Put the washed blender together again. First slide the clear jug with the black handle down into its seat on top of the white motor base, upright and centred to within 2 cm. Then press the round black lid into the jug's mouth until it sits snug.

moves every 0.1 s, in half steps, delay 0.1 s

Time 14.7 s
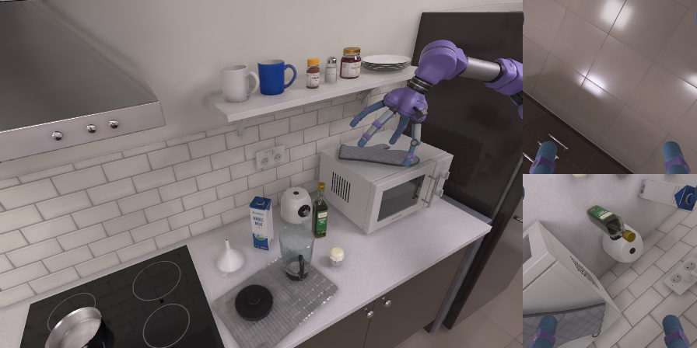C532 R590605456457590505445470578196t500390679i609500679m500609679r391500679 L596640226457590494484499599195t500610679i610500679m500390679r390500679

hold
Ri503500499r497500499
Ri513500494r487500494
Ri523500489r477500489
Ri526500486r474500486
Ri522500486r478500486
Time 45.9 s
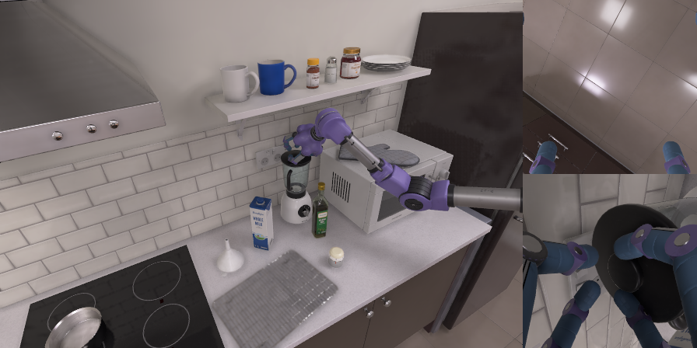C532 R528640514462569562465551422041t500471675i530489675m489531675r472500675 L597640226457590494484499599195t500610679i610500679m500390679r390500679

hold
hold
R496514503
hold
hold
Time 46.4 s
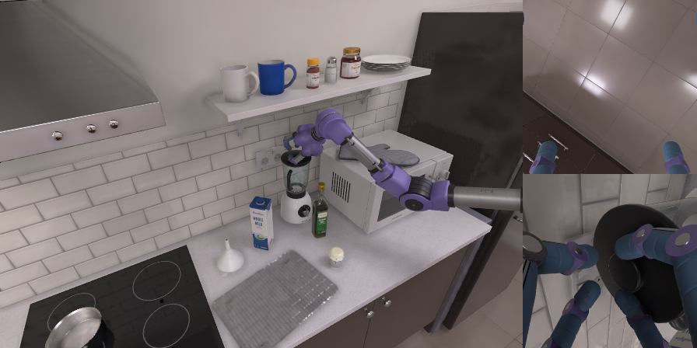C532 R528640514462568562464551422041t500471675i531489675m489532675r472500675 L597640226457590494484499599195t500610679i610500679m500390679r390500679

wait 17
R497506501i499504500m505497499
R497498501502500501500t500495501i503504501m505501500r495500501
R499490502504500502500t500486503i511504503m504510502r485500503
R500480500507500503500t500480503i517504503m504517503r479500504
R501474498507500503500t500484502i517504502m504516502r482500502
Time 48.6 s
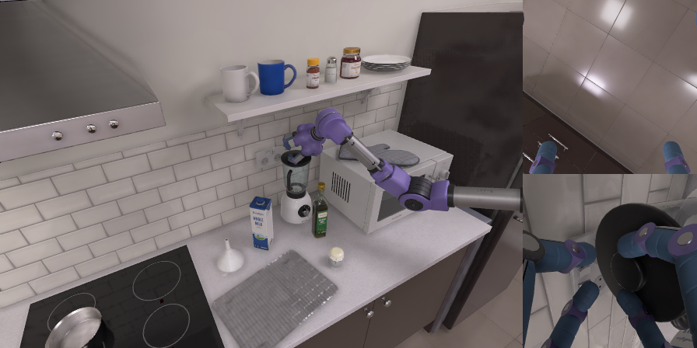C532 R528638514461567563464552423056t500462677i538492677m492538677r464500677 L596640226457590494484499599195t500610679i610500679m500390679r390500679

R502472496508500506500i511507501m507511501r489500501
R502470496508500506500
R502474496511498505500i501504500
R500476496509498504500m501500500
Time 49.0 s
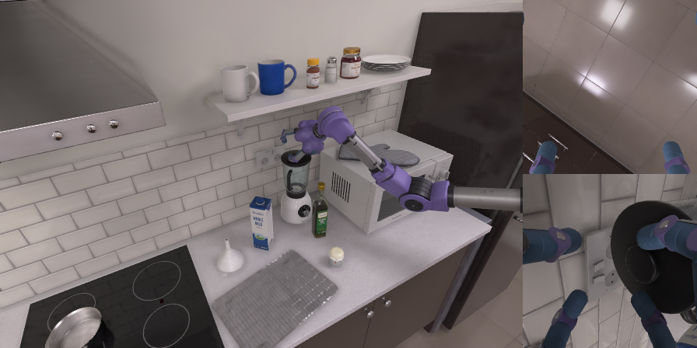C532 R528633514459563567462555425082t500450679i551498679m499551678r450500679 L596640226457590494484499599195t500610679i610500679m500390679r390500679

R502480496507500503500
R501488498505500503500
hold
hold
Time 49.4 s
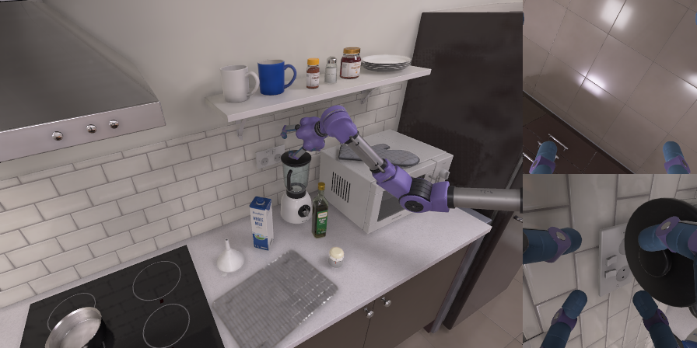C532 R528629513457557570461558428082t500450679i551499678m500551678r449500679 L596640226457590494484499599195t500610679i610500679m500390679r390500679

hold
hold
R506500492
R511498481
R521496466
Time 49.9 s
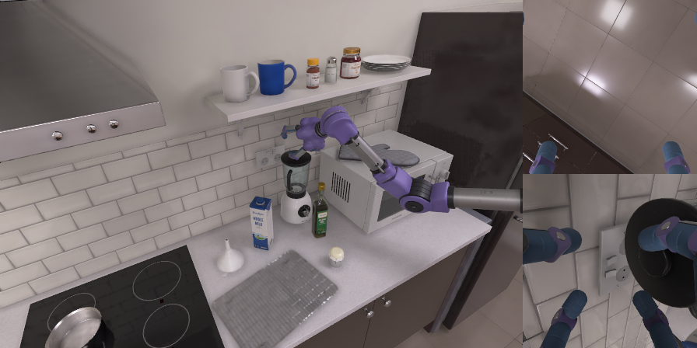C532 R528629513457557570461558428082t500450679i551499678m500551678r449500679 L596640226457590494484499599195t500610679i610500679m500390679r390500679

R531496450
R541496433
R549492421
R552492416
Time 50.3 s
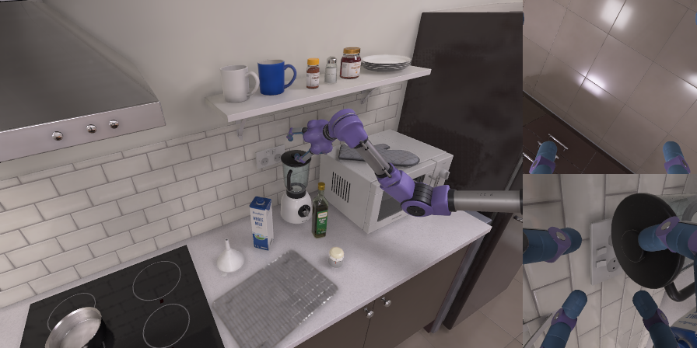C532 R536628501457557570461558429082t500450679i551499678m500551678r449500679 L596640226457590494484499599195t500610679i610500679m500390679r390500679

R551494418
R546494427
R538494440
R524496458
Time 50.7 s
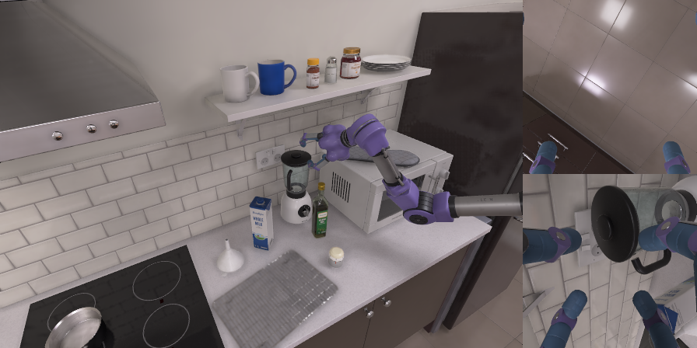C532 R546626484456556570461558429082t500450679i551499678m500551678r449500679 L596640226457590494484499599195t500610679i610500679m500390679r390500679

R515498474
R506500487
hold
R500500500
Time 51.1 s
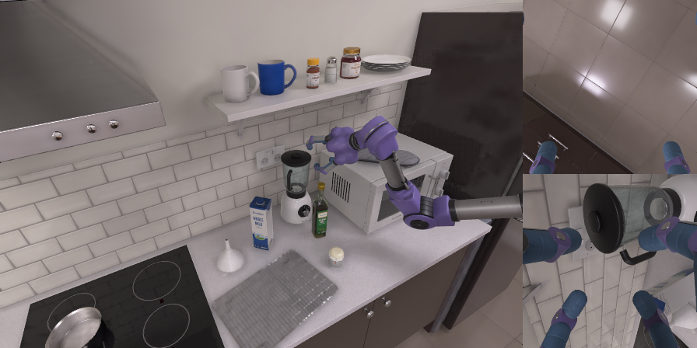C532 R549626479457557570461558429082t500450679i551499678m500551678r449500679 L596640226457590494484499599195t500610679i610500679m500390679r390500679

hold
hold
hold
hold
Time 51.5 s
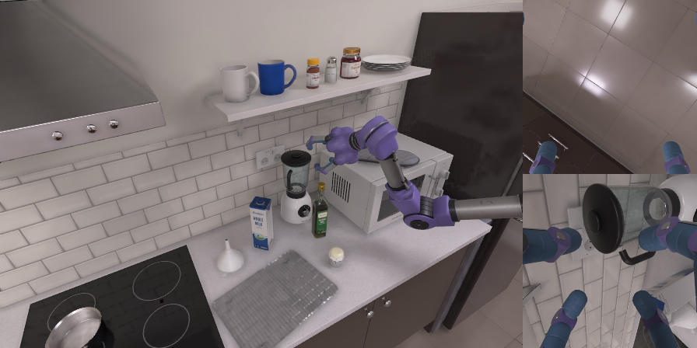C532 R549626479457557570461558428082t500450679i551499678m500551678r449500679 L596640226457590494484499599195t500610679i610500679m500390679r390500679

hold
hold
hold
hold
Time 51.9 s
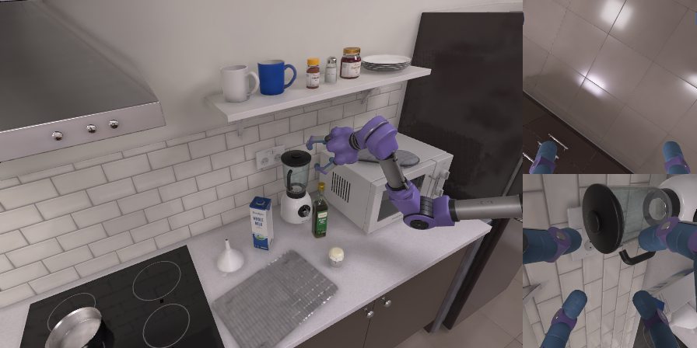C532 R549626479457557570461558428082t500450679i551499678m500551678r449500679 L596640226457590494484499599195t500610679i610500679m500390679r390500679

done
